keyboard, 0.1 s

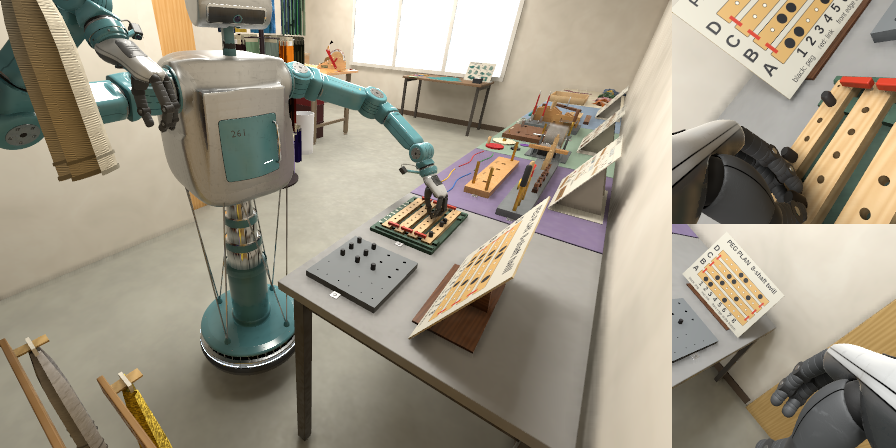R -328 163 638, 0 100 0, 88 0 -47, 33, tips 15 23 124, 24 71 125, 6 70 125. L 374 562 1069, 2 100 -1, -58 2 82, 7, tips 15 -35 124, 24 -56 125, 6 -56 125. Base. Camera 595, 2 50 86, 100 -4 0

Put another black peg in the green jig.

R> x1 L> f3 x7
